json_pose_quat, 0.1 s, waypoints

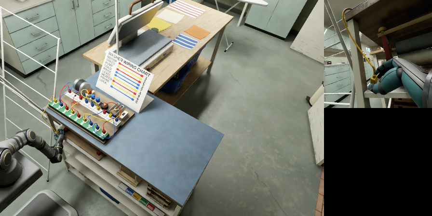R 487 203 670, 35 90 -28, 85 -18 49, 27, tips 13 20 105, 18 59 105, 3 59 105. Base. Camera -63 -866 2156, 62 29 -73, 53 -84 12
{"arm": {"position": [0.487, 0.203, 0.670], "rotation": [0.195, -0.515, -0.612, -0.568], "gripper": 0.027, "thumb": [0.013, 0.020, 0.105], "index": [0.018, 0.059, 0.105], "middle": [0.003, 0.059, 0.105]}, "base": [0.000, 0.000, 0.000]}

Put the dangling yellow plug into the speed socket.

{"arm": {"position": [0.489, 0.207, 0.669], "rotation": [0.198, -0.517, -0.611, -0.566], "gripper": 0.028}, "base": [0.001, 0.000, 0.000]}
